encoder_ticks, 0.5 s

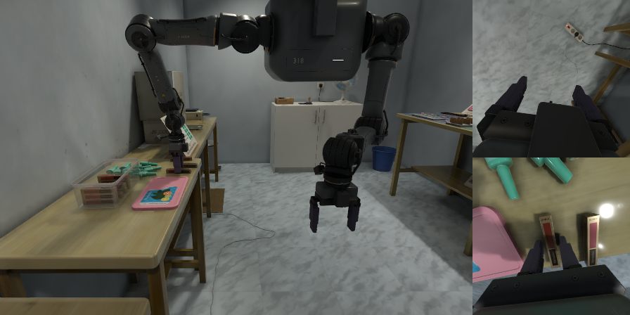R joints -20 96 -101 110 32 -12 -2, -107 -530 22, 0 0 -100, -99 11 0, 33. L joints 8 -6 -38 86 -1 -96 40, 390 -38 14, 0 0 -100, 0 -100 0, 94. Torso joints 441. Base. Camera 1020 -326 408, -96 4 -29, 5 100 -1
1819,3138,898,3301,2412,1915,2023,33,2134,1977,1612,3031,2035,954,2502,94,441,0,0,2048

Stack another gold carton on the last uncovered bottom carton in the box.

1820,3136,899,3299,2410,1913,2023,26,2134,1977,1612,3031,2035,954,2502,94,441,0,0,2048
